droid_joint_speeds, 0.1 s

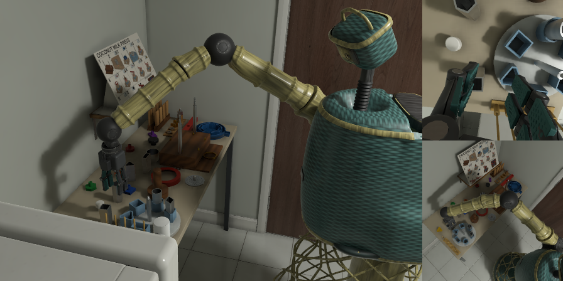R joints 124 -1 30 74 -29 -57 -36, 874 27 163, -1 -1 -100, -95 32 0, 52. Torso joints 581. Camera 427 1236 1005, 7 -89 -46, -100 -9 2

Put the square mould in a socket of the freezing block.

[-0.36, -0.13, 0.11, -0.52, -0.18, -0.13, -0.69, 0.54, 0.001]
